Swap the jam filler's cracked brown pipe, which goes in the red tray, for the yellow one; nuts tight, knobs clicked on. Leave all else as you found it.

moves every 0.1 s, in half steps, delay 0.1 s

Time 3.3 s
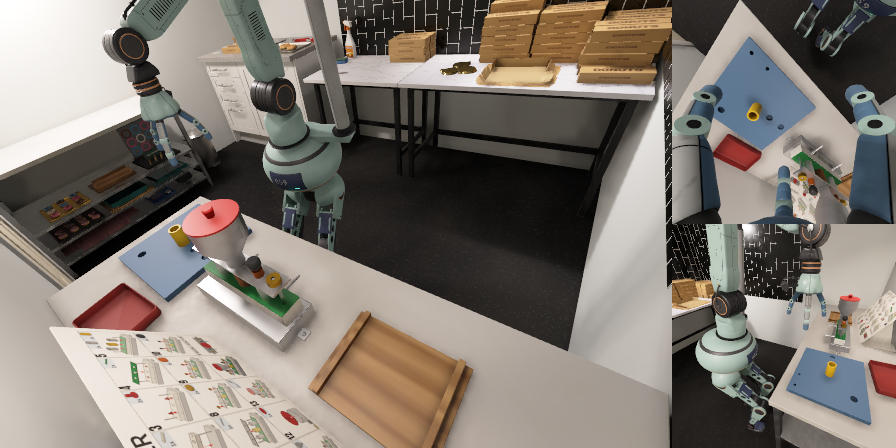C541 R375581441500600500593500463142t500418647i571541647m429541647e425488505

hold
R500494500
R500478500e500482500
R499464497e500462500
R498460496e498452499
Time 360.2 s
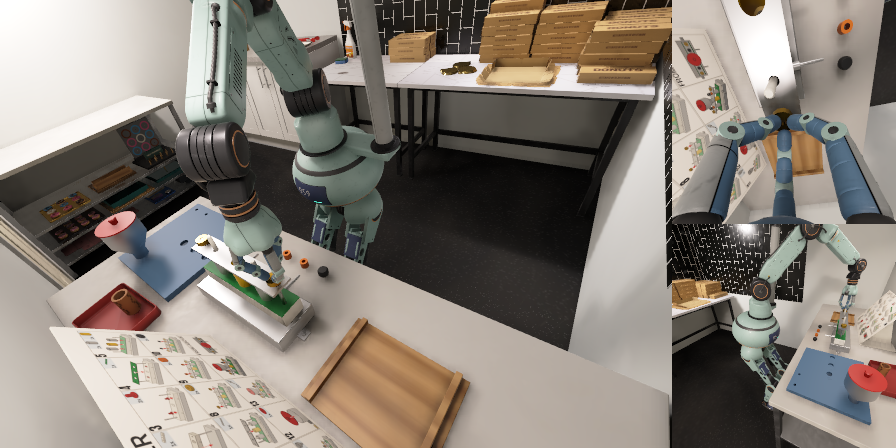C541 R451605338500600499600500508009t500487646i511506646m489507646e454503415

R499514502501620498500t500499501
R498514503500622500500m499499501
R500514504503622499500t500498501
R501514503503622499500
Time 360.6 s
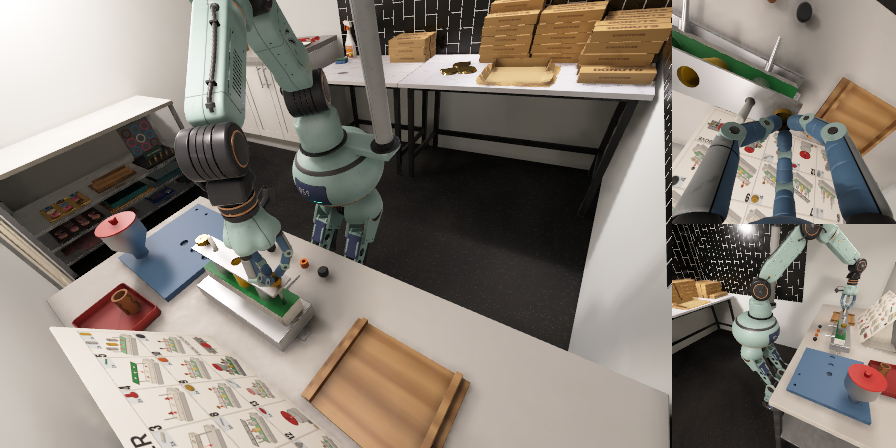C541 R451605338500600499567499426009t500488646i511507646m489508647e454503415

R500514504503622499500m499498500
R500514504503622499500
R500514504503622499500t500497501m499497500
R500514504500622500500
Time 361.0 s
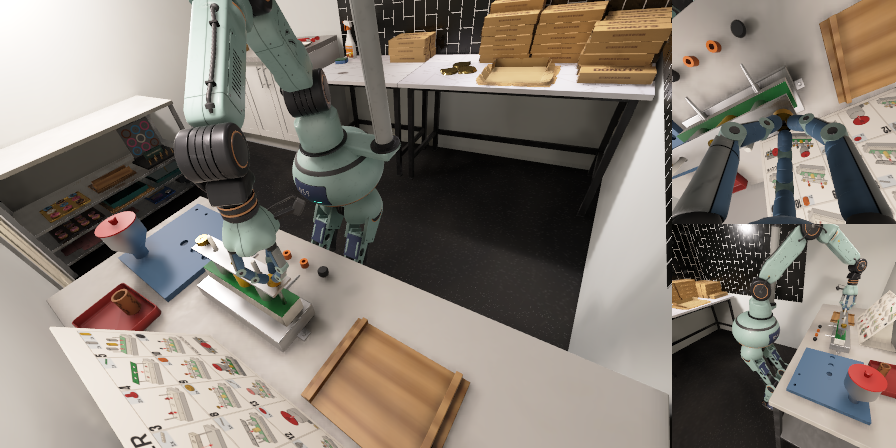C541 R451605338500600499495499400009t500488646i511507647m489508647e454503415

R500514504500620500500i501499501
R501514505503624499500t500496501
R501514505503624499500
R502514504503624499500m498497501
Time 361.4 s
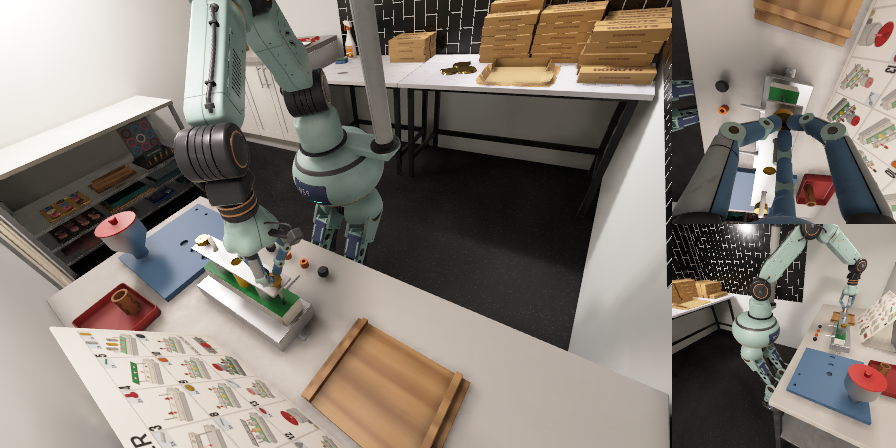C541 R450605338500600499413499451009t500488646i511506646m489507646e454503415

R502514504503624499500i501500501
R502514504503622499500
R504514505502620501500
R505512503500612500500t500498502m497498501
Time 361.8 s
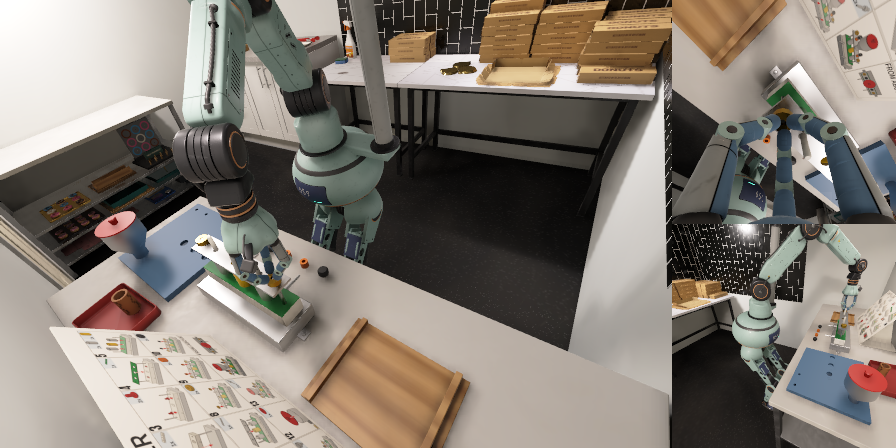C541 R450605338500600499404500528009t500486646i511506646m490506646e454503415

R503502502501572498500
R503490502501520498500i500501501m496498501
R503490499500458500500i500502501m499500501
R503494499500408500500t500501499i499501499m501502499
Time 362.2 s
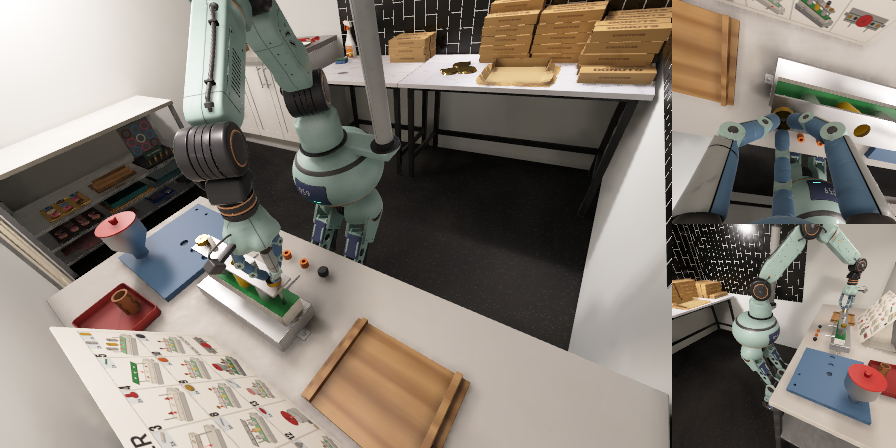C541 R451605339500600500438500579012t500485648i512506647m487504647e454503416

R500498500502386501500i499500499m502502499
R500500500500380500500t500502499
R500500500501378498500
R500500500501382498500
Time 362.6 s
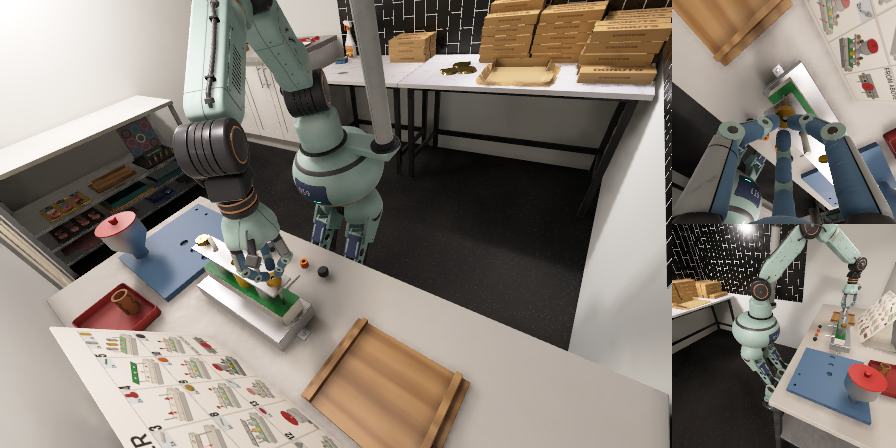C541 R451604339500600500401500512010t500486647i511507647m489506646e454503416

R500500500500380500500
R500502500500382500500
R500500500500380500500
R500500500500378500500
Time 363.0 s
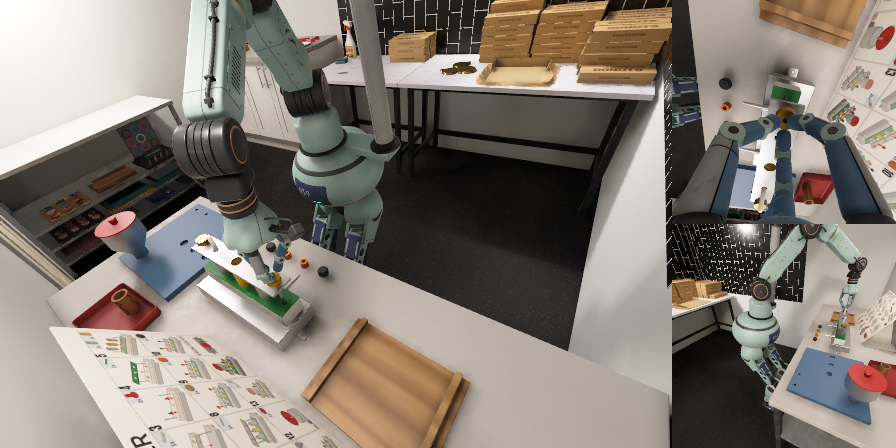C541 R451604339500600500428500431010t500487647i511507647m489506646e454503416

R500500500500382500500
R500500500500380500500
R500500500500380500500
R500500500500380500500
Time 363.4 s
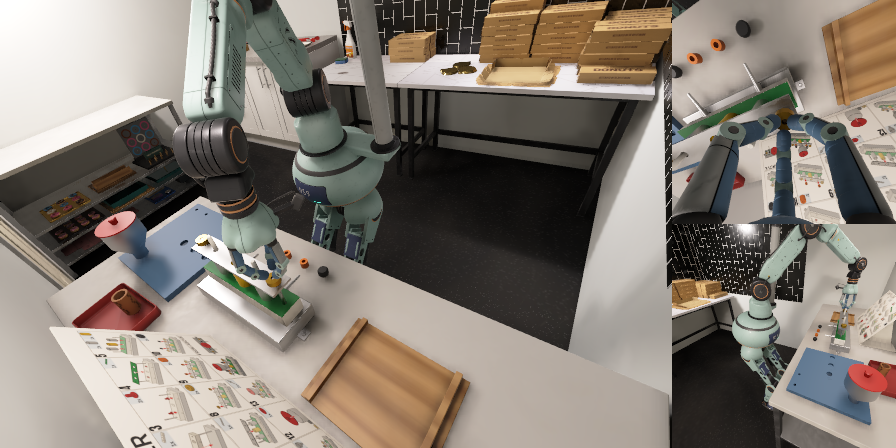C541 R451604339500600500510500401010t500487647i511507647m489506646e454503416

R500500500500380500500
R500500500502380501500
R500500500502382501500
R500502500501382498500
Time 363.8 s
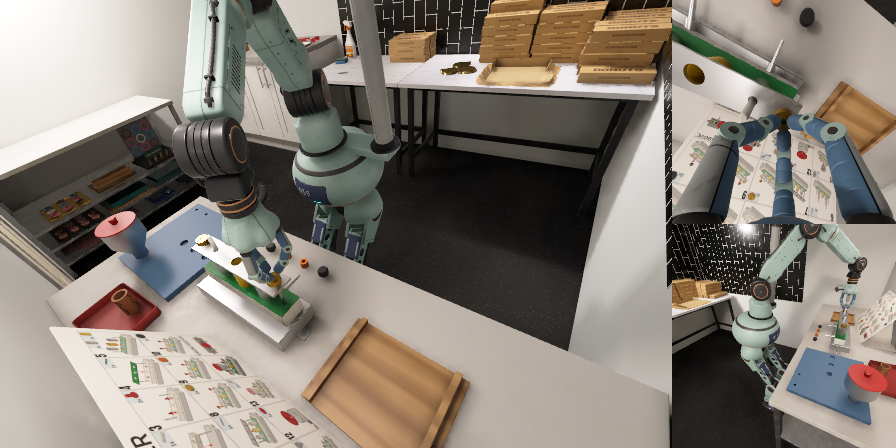C541 R451604339500600500584500446010t500487647i511507647m489506646e454503416

R500502500501382498500
R500500500500380500500
R500500500500380500500
R500500500500388500500
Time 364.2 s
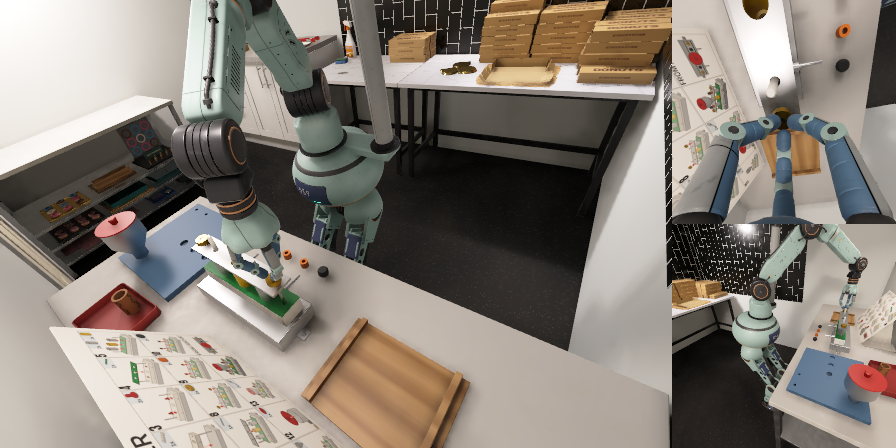C541 R451604339500600500595500532010t500487647i511507647m489506646e454503416

R500500500500430500500
R500500500500474500500
hold
hold
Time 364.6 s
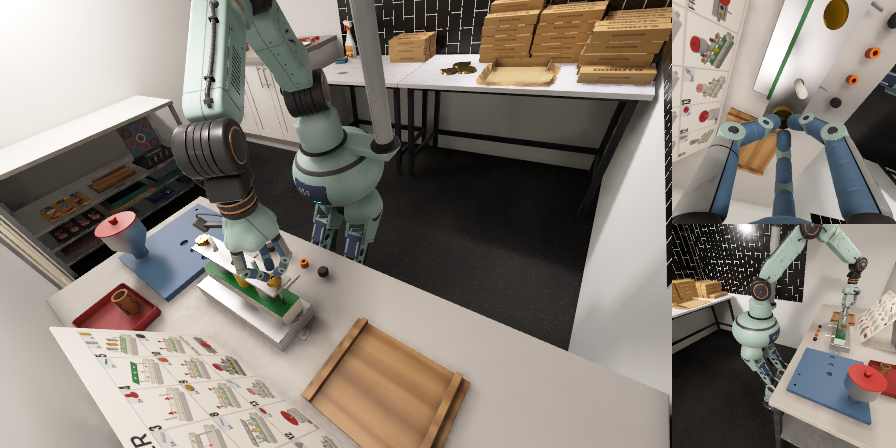C541 R451604339500600500565500576010t500487647i511507647m489506646e454503416

R502514501
R502524501500508500500
R500518500500550500500
R500514500500596500500
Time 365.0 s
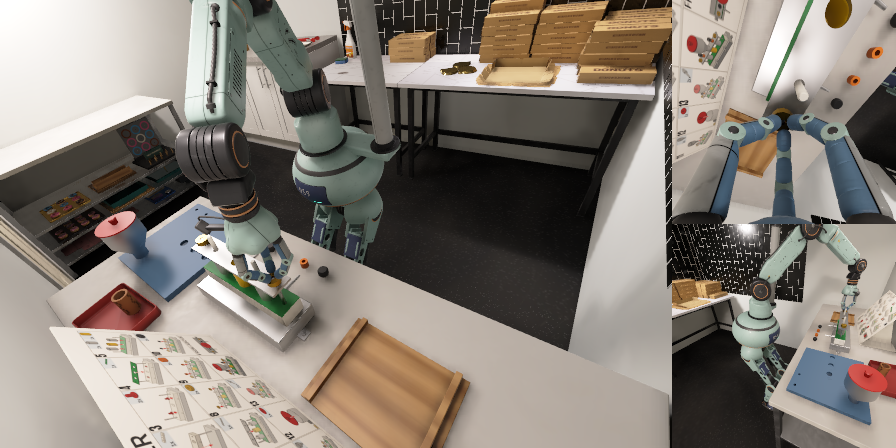C541 R451605339500600500566500575009t500488646i511507646m489506646e454503415

R500514500500616500500
R500514500500618500500
R499514502501620498500m500500501
R499514502501622498500
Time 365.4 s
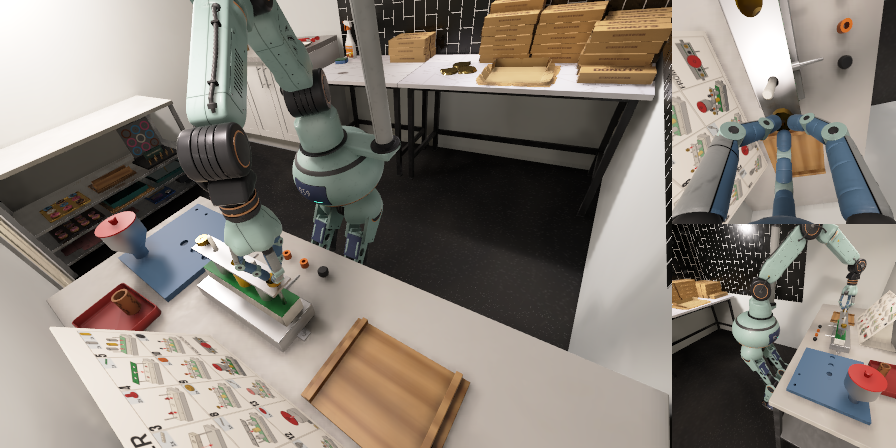C541 R451605338500600499600500506009t500488646i511507646m489506646e454503415

R499514502503622499500t500498501
R499514502503620499500
R498514503503624499500
R498514503503622499500i501499501m499499501
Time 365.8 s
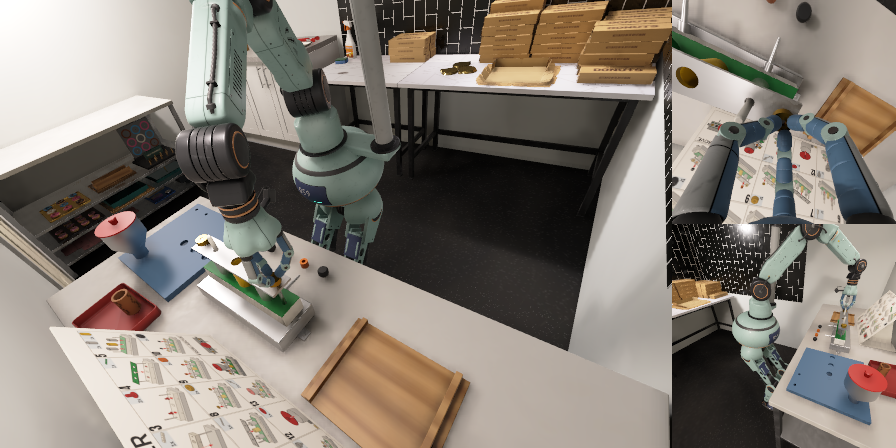C541 R451605338500600499567499426009t500488646i511507646m489507646e454503415

R500514504503620499500t500497501
R500514504502620501500
R500514504502622501500t500497501
R500514504501622498500m498498501
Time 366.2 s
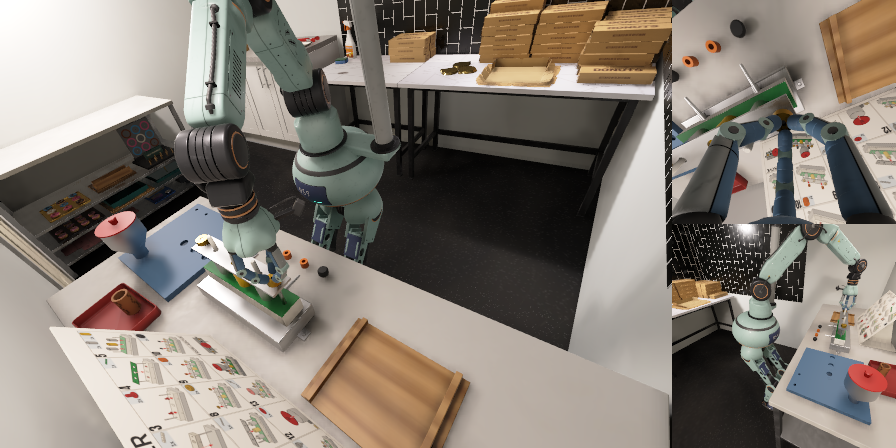C541 R451605338500600499484499401009t500488646i511506646m490508646e454503415

R500514504501620498500
R501514505503622499500
R501514505503624499500i500500501m497497501
R501514505503622499500t500497502
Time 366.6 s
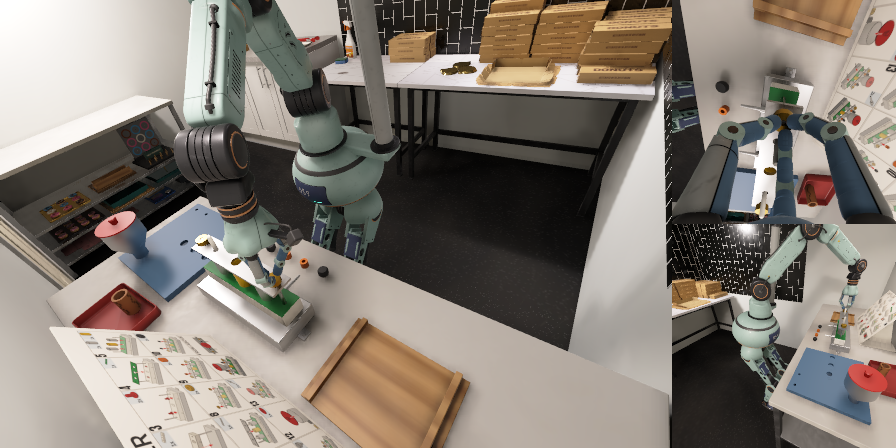C541 R450606338500600499412499452009t500487646i512506646m490508646e454503415

R502514504503622499500m496497501
R502514504503622499500m496497501
R504514505502620501500i500501501
R502514504502620501500m497499501
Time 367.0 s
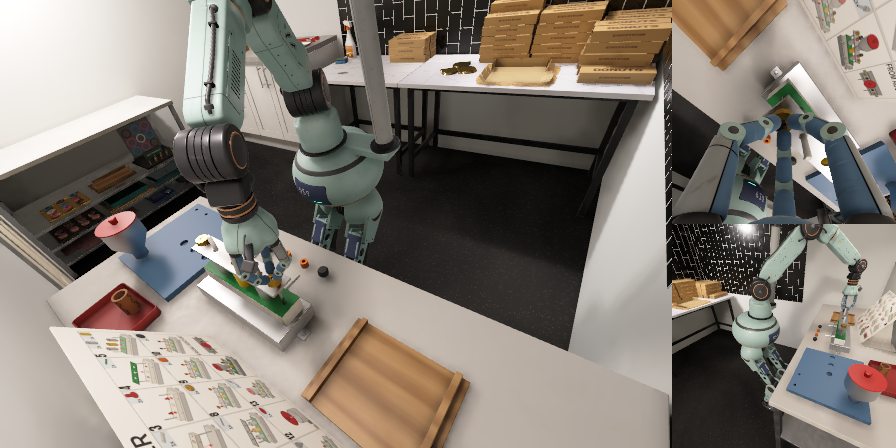C541 R450606338500600499404500528009t500487647i512506647m490506647e454504415

R502516504501622498500i499501501
R503512502501612498500i499502501
R503502502503570499500t500497501m498501501
R503492502503520499500
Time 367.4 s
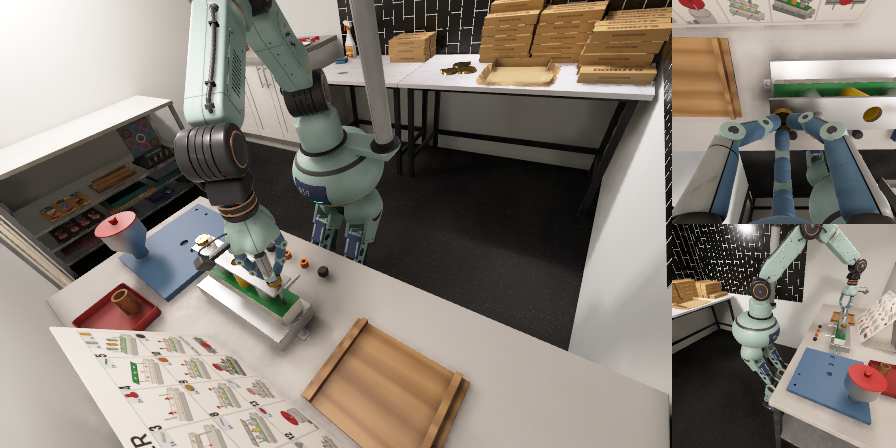C541 R450605339500600499470501595010t500487647i512505647m488504647e454503416

R503490499500456500500m500502500
R501494498500406500500t500501499i500500499m501502499
R500498500500386500500t500502499m502501499
R500500500500380500500t500502499
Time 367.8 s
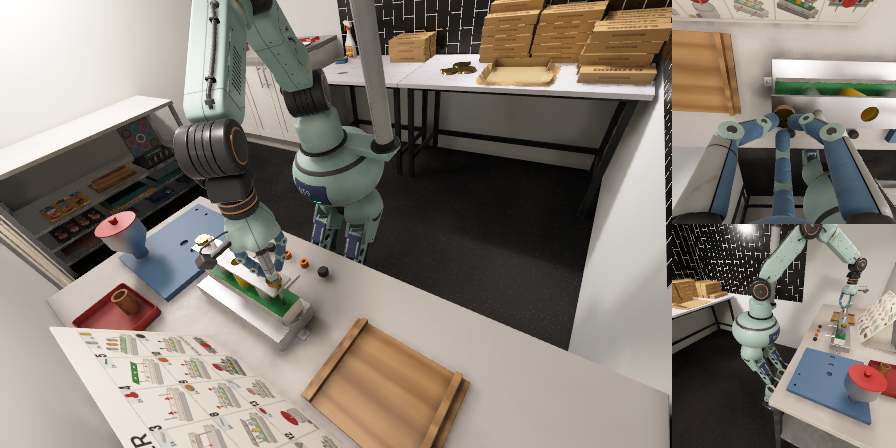C541 R451604339500600500448500585012t500485648i511507648m487506647e454503416

R500500500500378500500
R500500500500380500500t500501500
R500500500501380498500
R500500500501382498500
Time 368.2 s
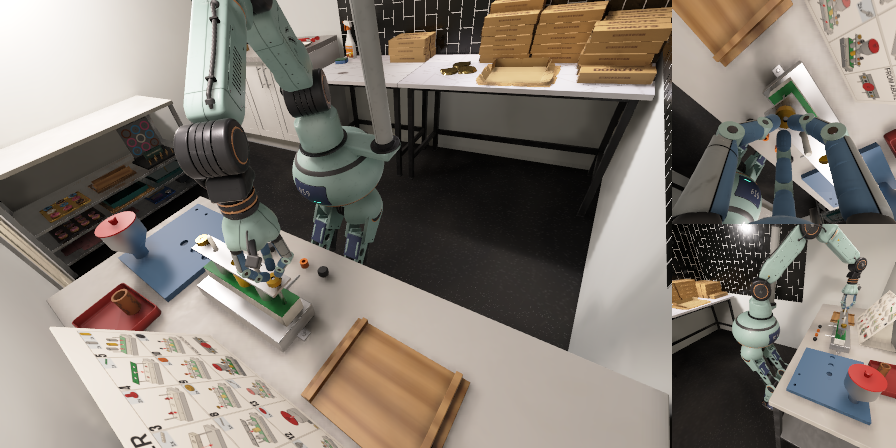C541 R451604339500600500401500512010t500487647i511507647m489506646e454503416

R500500500500382500500
R500500500500382500500
R500500500500380500500
R500502500500380500500
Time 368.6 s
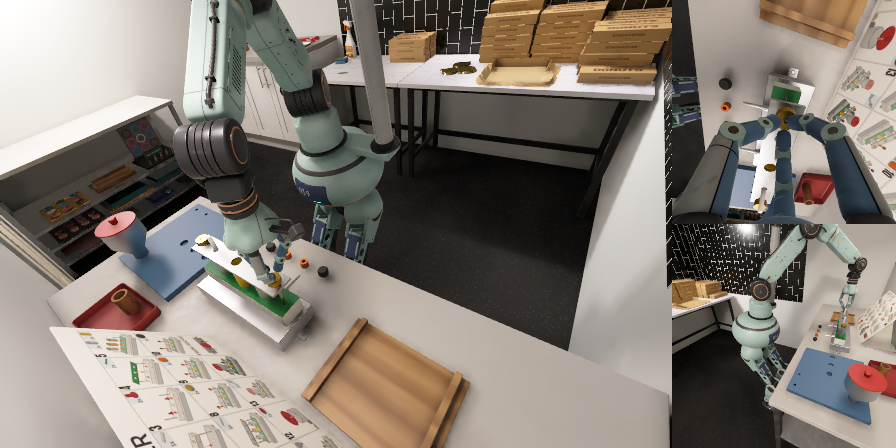C541 R451604339500600500428500431010t500487647i511507647m489506646e454503416

R500500500500382500500
R500500500501380498500
R500500500501378498500
R500500500500382500500
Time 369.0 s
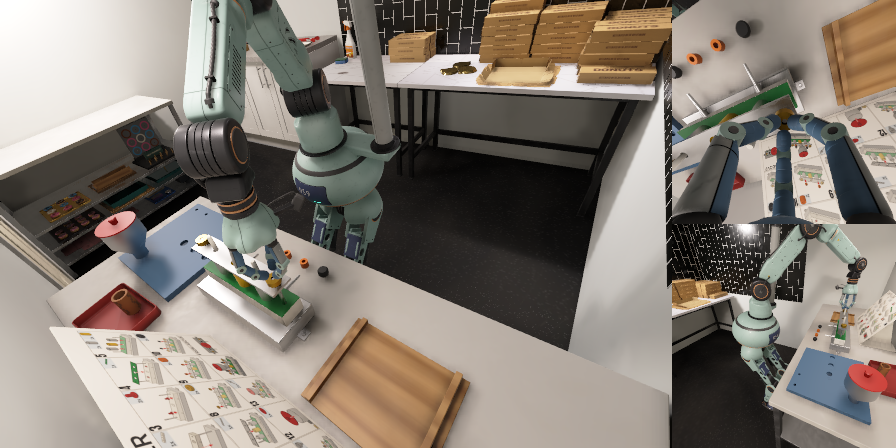C541 R451604339500600500511500401010t500487647i511507647m489506646e454503416

R500500500500380500500
R500500500500380500500
R500502500500380500500
R500502500500382500500
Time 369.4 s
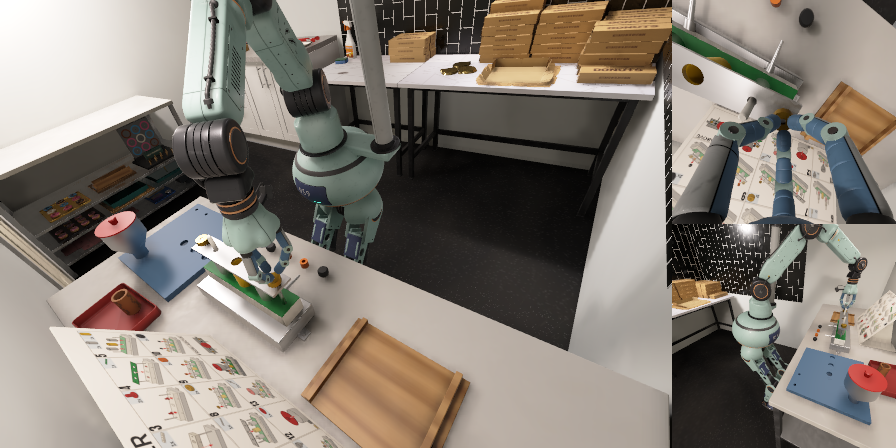C541 R451604339500600500584500446010t500487647i511507647m489506646e454503416

R500500500500380500500
R500500500500378500500
R500500500500380500500
R500502500500388500500
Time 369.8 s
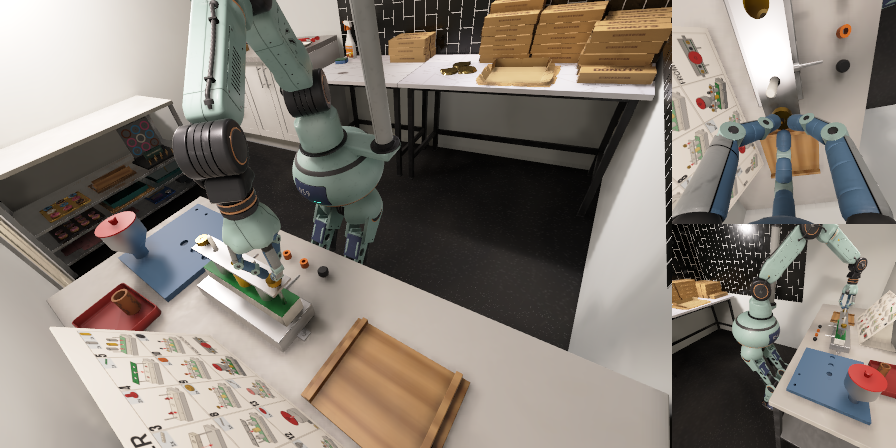C541 R451604339500600500595500533010t500487647i511507647m489506646e454503416

R500512500500432500500
R500522500500484500500
R500518500500546500500
R500514500500596500500i500499500
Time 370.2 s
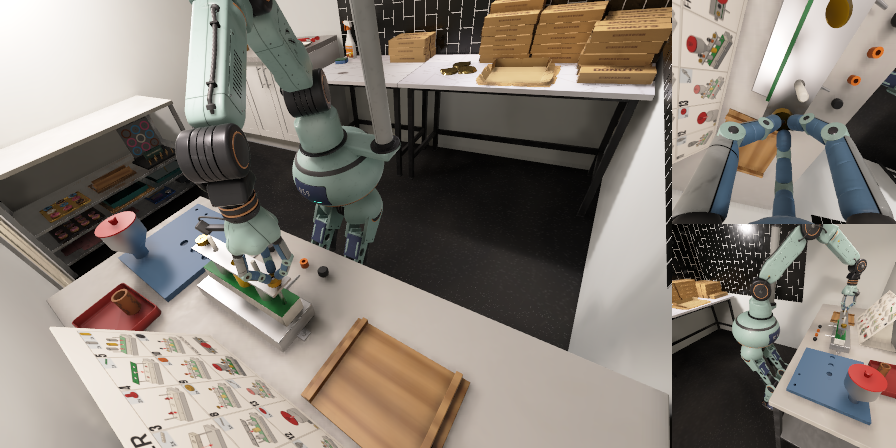C541 R451606339500600500566500575010t500488646i511507646m489506646e454503415

R500514500500618500500
R500514500501624498500
R499514502501622498500m500500501
R499514502503620499500i500499501
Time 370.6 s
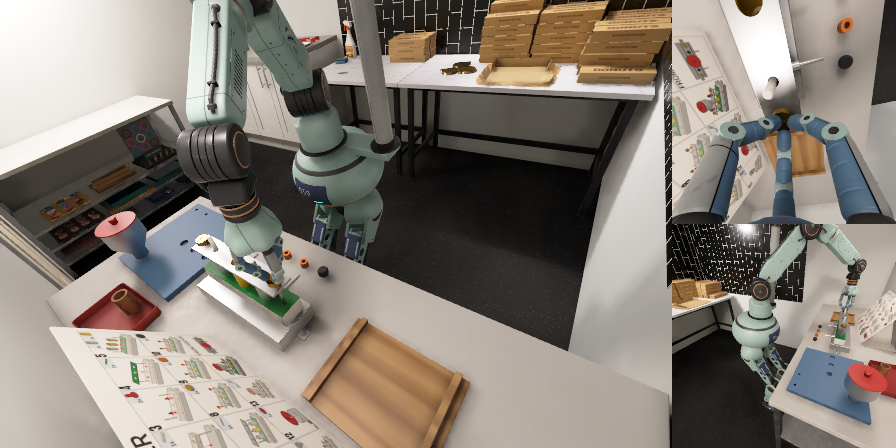C541 R451606338500600499600500506010t500488646i511507646m489506646e454503415

R499514502503624499500t500498501
R499514502503624499500i500499501
R498514503502624501500
R498514503502620501500i501499501
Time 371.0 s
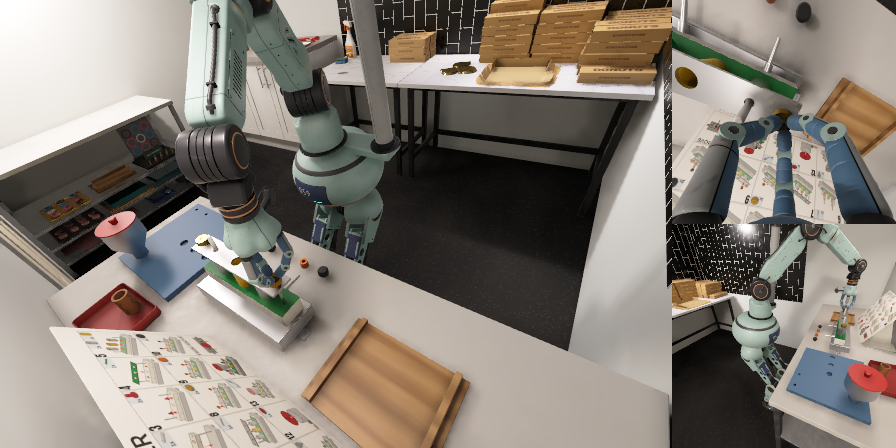C541 R451606338500600499567499426009t500488646i511506646m489507646e454504415

R500514504503622499500
R500514504501622498500t500498501m499498501
R500514504502622501500
R500514504503624499500i501500501m498497501
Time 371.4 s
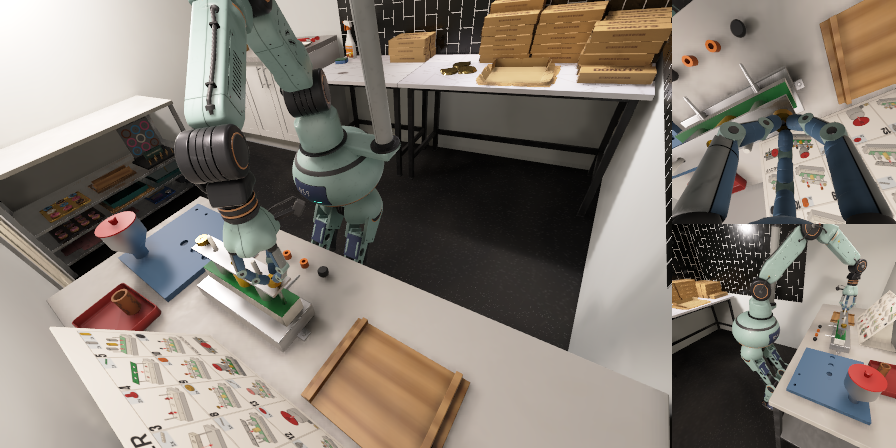C541 R451606338500600499485499401009t500488646i511506647m490508647e454503415

R500516504503622499500
R501516505503622499500t500497501
R501514505503620499500i501501501m497498501
R501514505503622499500
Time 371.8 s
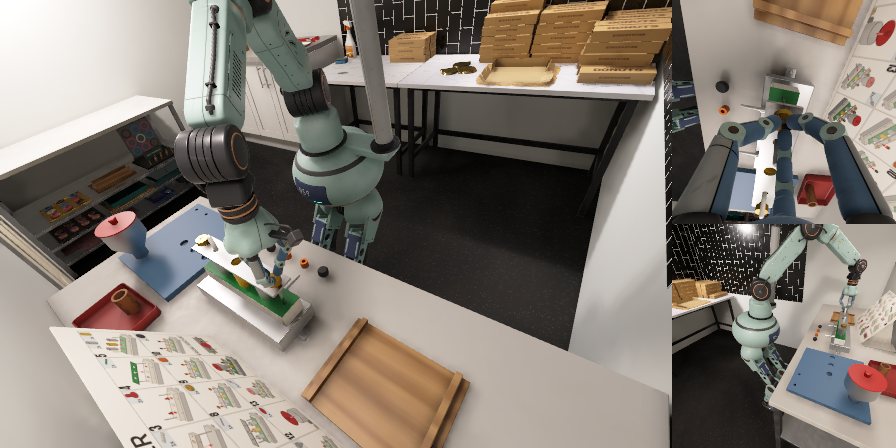C541 R450606338500600499413500451009t500488646i511506647m490507646e454504415

R501514505502622501500
R501514505502624501500
R502514504501624498500m496498501
R502514504501622498500i500502501m496499501
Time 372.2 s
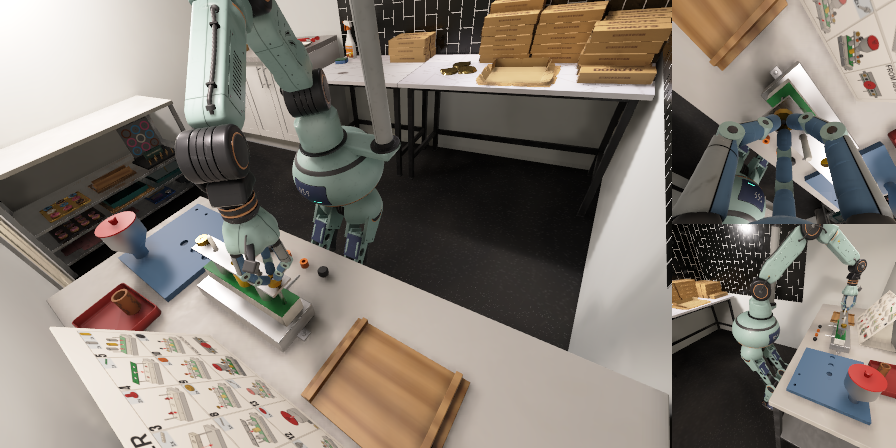C541 R450606338500600499408500538009t500487646i512505647m490506646e454503415

R502514504503622499500
R503512502503612499500i500503501m496500501
R503502502503572499500
R503490502t500499502i500504501
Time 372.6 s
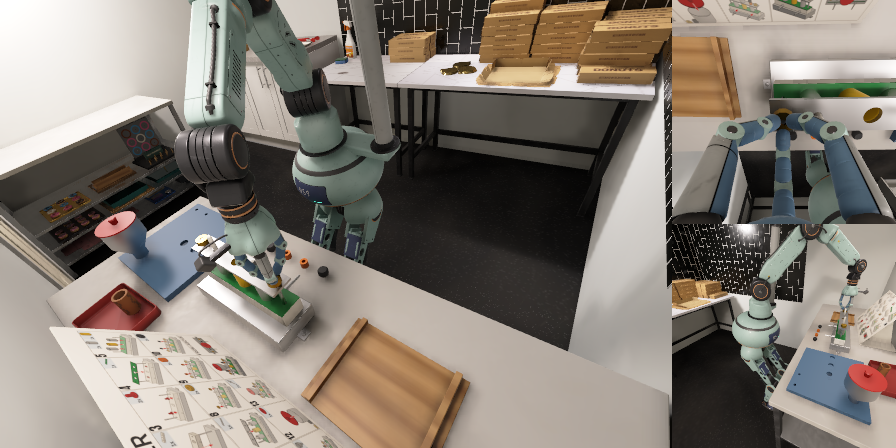C541 R450606339500600499470501595009t500487646i512505646m489505646e454503415

R502490501500508500500m498501501
R500494500t500501500i500500499m501501500
R500498500500500500500t500502499m502501500
Ri500498499
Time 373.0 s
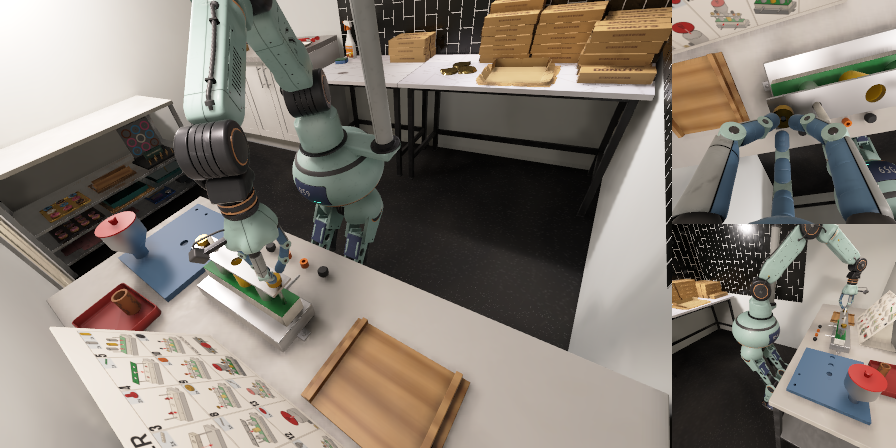C541 R451604339500600500482500598013t500486648i511508647m486505647e454503416

R500498500500492500500t500501499i500499500
R501488498500452500500
R501478498500408500500
R501474498500388500500
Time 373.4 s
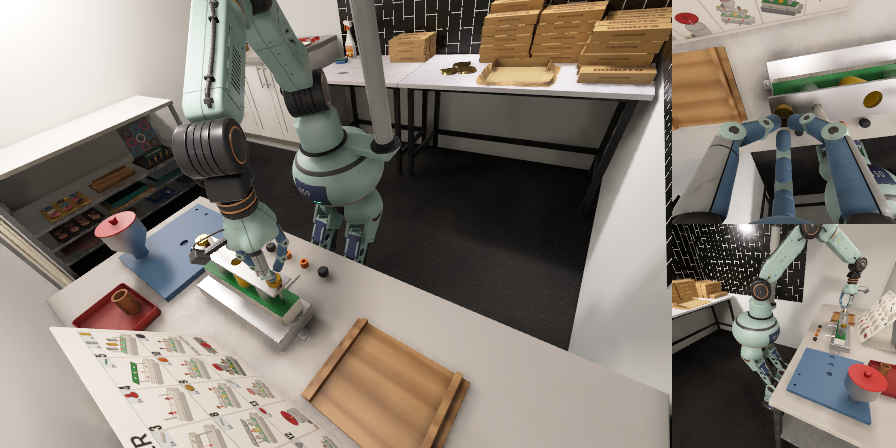C541 R451603339500600500467500594010t500487647i511507646m488506647e454503416

R500476500500384500500t500494500i505503500m496503499
R500486500500382500500t500488500i510506500m490506499
R500496500501384498500m491506500
R500500500501382498500
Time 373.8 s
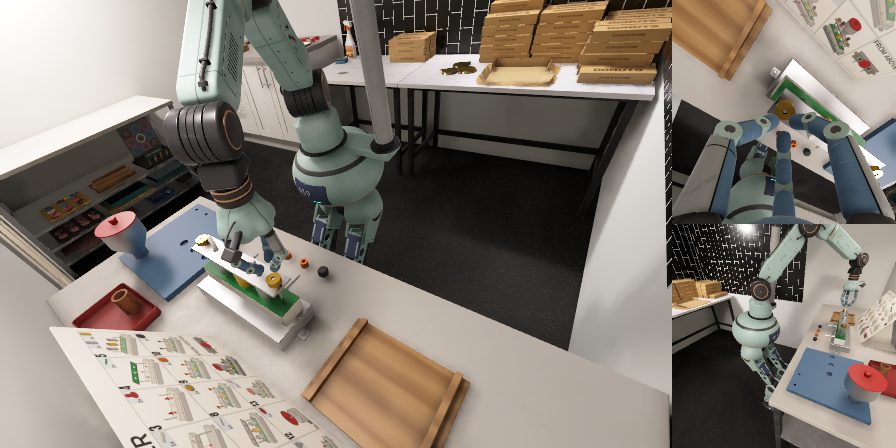C541 R451598339500600500407500537019t500482647i515509646m485508646e455501418

R498502499500384500500
R500500500500380500500
R500500500500382500500
R500500500500384500500
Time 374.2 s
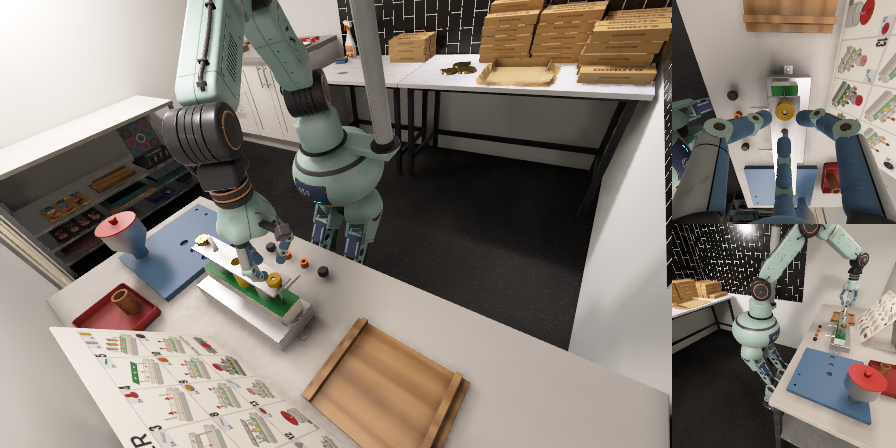C541 R451598339500600500413500451033t500475647i521512646m479512647e454501418

R500502500500382500500
R500510500500384500500
R500518500500384500500
R500524500500384500500
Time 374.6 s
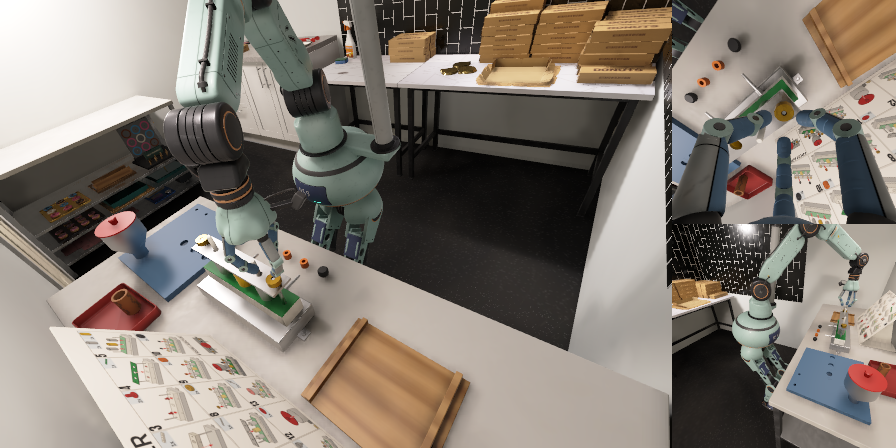C541 R451599338500600500482500402033t500475647i521513647m479512647e454501417

R500528500500392500500
R500530500500430500500
R500528500
R500526500
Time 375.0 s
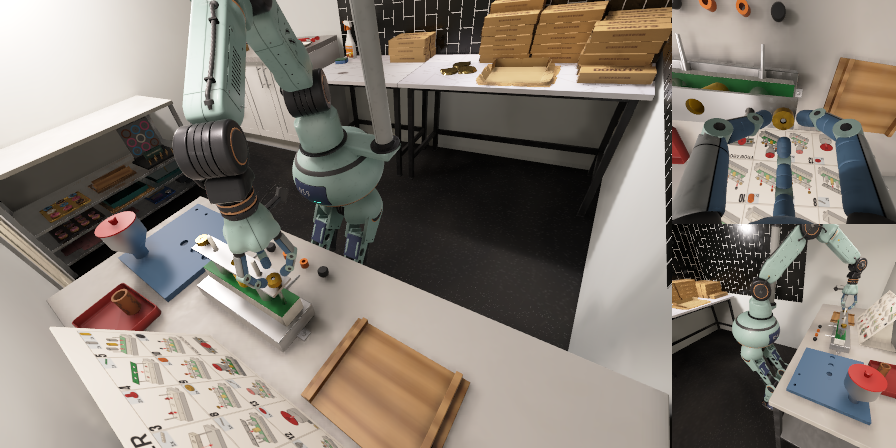C541 R451605338500600500552500415033t500475647i521513647m479512647e454503416

R500518500t500505500i496497500m505497500
R500510500
Rt500505500i496497500
Rt500500499i496498500m500500499
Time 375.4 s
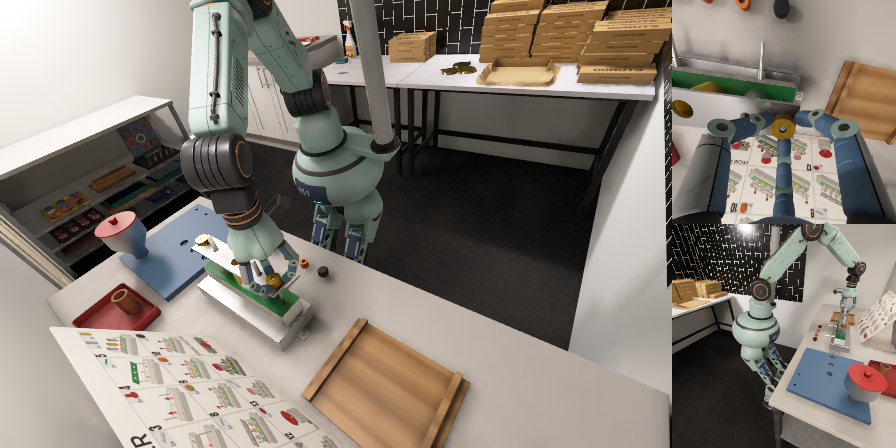C541 R451609338500600499553500415028t500478647i519511647m481511647e454505414

Rt500499500i496498500
Rt500504498i496498498m506496497
Rt500510497i492495495m513492495
Rt500512496i490494494m515491494
hold
Ri490494495m512491494
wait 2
R500500500500536500500t500514493i485491491m517488490
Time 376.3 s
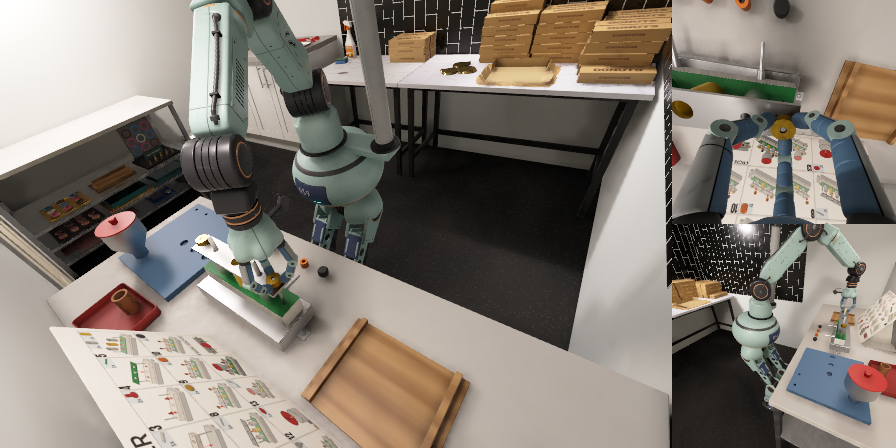C541 R451609338500600500553500415024t500480647i516509646m483511647e454505414

R500500500500572500500t500516493i483490490m519486489
R500500500500588500500
R499500502500588500500
R499500502500588500500
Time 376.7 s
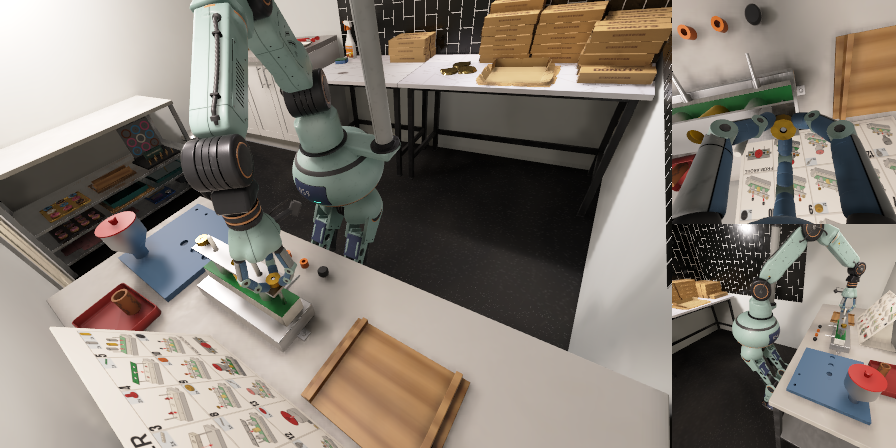C541 R451609338500600500513500401023t500481646i516509646m483512647e454505414

R499500502500588500500t500516492i481489489m519484488
R499500502500588500500t500518491i478488487m521482486
R501500503500582500500t500520489i475487484m523480483
R501500503500552500500t500521489i473487483m523479483
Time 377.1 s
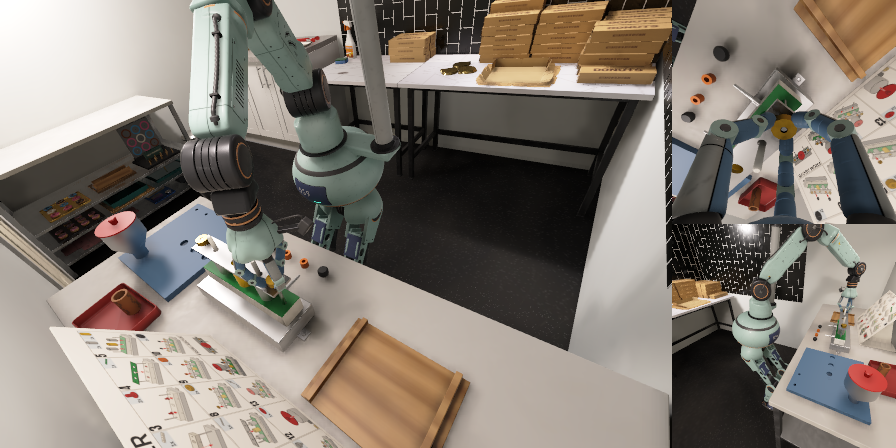C541 R450609338500600500450500414023t500481646i517508646m485513646e454505414

R501500503500520500500m522478483
Ri472488483
hold
Rt500516492i478491488m518485488
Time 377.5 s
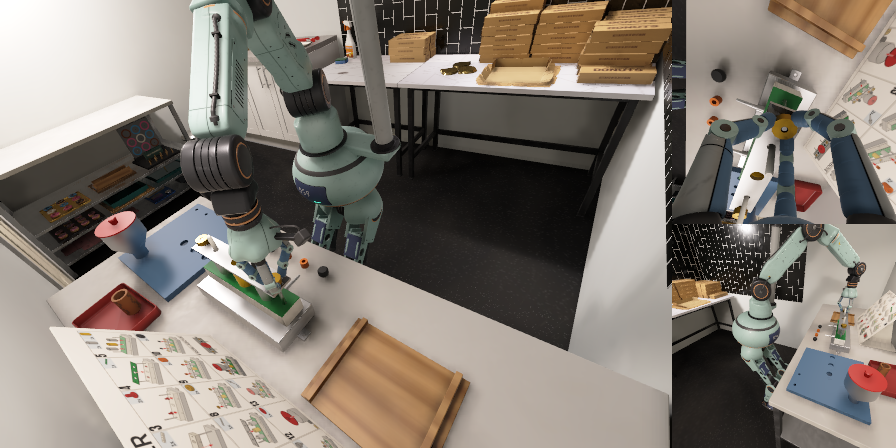C541 R450609338500600500431500428023t500481646i518508646m485514646e454505414

Rt500506498i492497497m506494497
Rt500499500i501500500m499500500
Rt500497500i502501500m497501500
R500500500t500495500i503502500m495501500
Rt500494500i503503500m494500500
Rt500496500i503504500m495499500
Ri501503500m497498500
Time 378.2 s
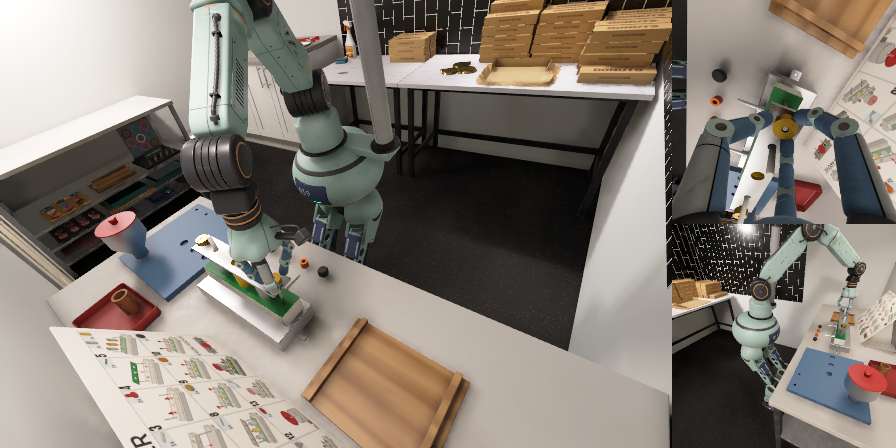C541 R451609339500600500431500428032t500476647i522510647m481515647e454505414

R500496500
R500484500
R501468498
R501452498
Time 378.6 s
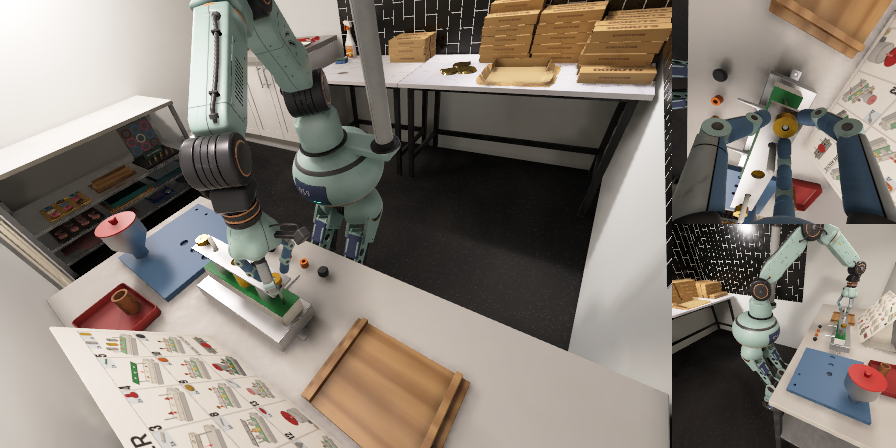C541 R450608339500600500431500427036t500474646i523513647m478513647e454504414

R500440500
R493428505
R482424511500494500500
R464452526501458498500
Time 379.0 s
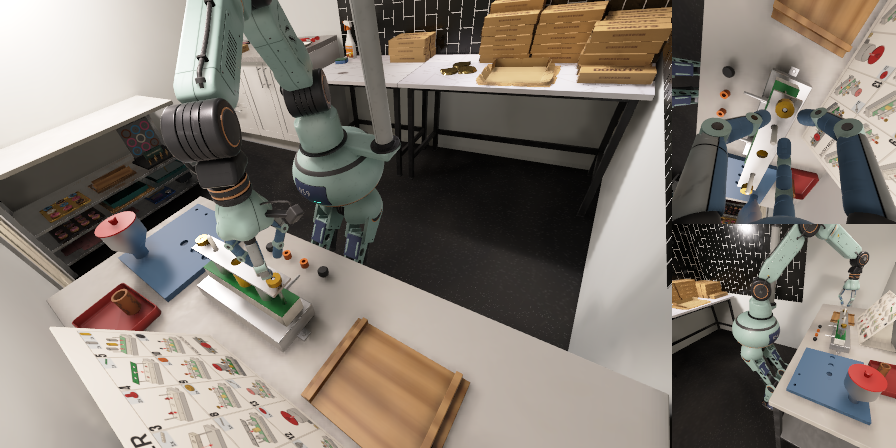C541 R450597339500600500431500427036t500474646i523513647m478513647e454500419

R449482537501418498500t500499500i501500500m499500500
R437500545500402500500
R431502552500398500500
R428504553502398501500
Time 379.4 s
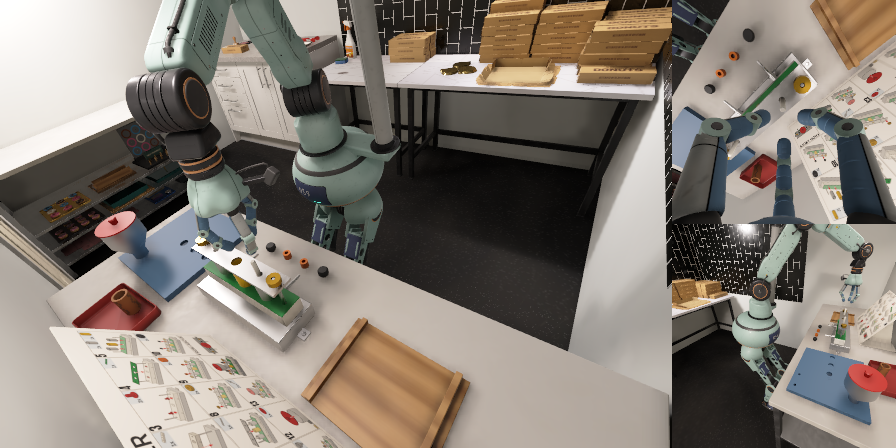C541 R440589346500600499474500403037t500474646i523513647m477513647e451495426

R429504551502400501500
R429502551500400500500
R431502552500400500500
R428502553502398501500
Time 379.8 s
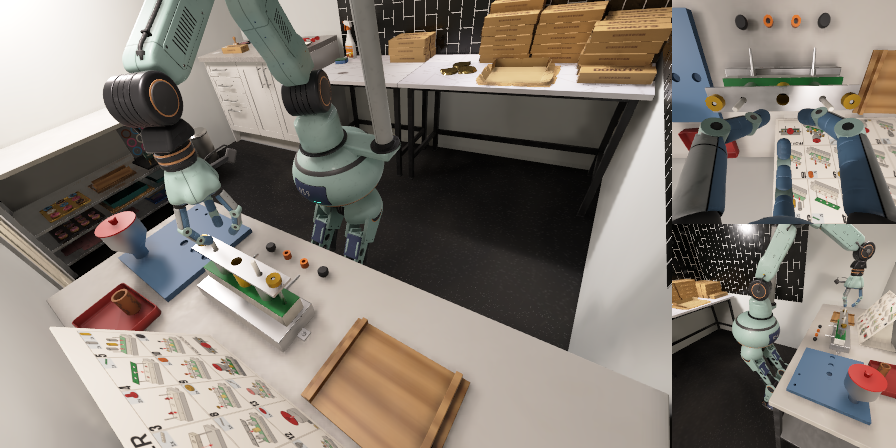C541 R424590357501600500548499412038t500473646i523513647m477513647e446492433

R428504553502398501500
R432504551500400500500
R435506548499404502500
R451526537501430503500
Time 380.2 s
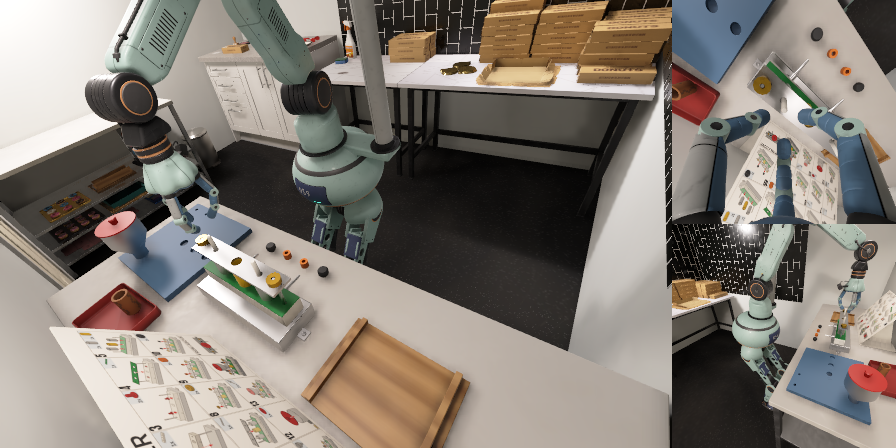C541 R409590369501600500595499469038t500473646i524513647m477513647e442490439

R472546521502462501500
R489554507500484500500
R497552501
R502546501
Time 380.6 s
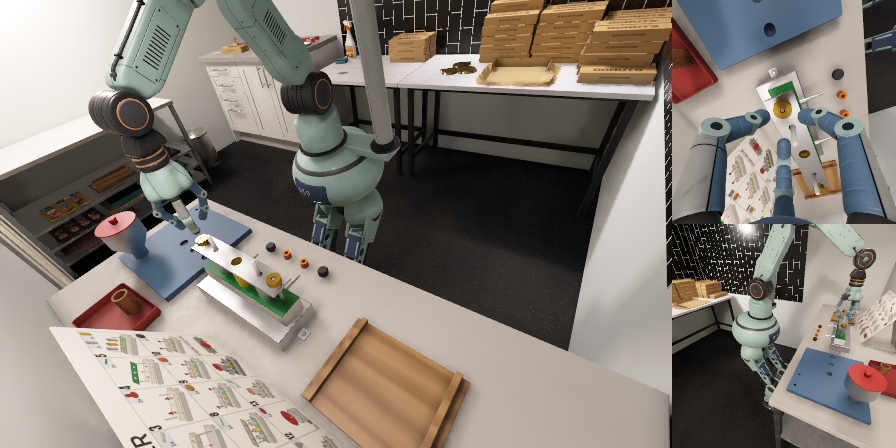C541 R401599374501600500600499504038t500473646i524513647m477513647e439492438

R502540501
R500532500
R500524500t500505500i495498500m504498500
R500512500
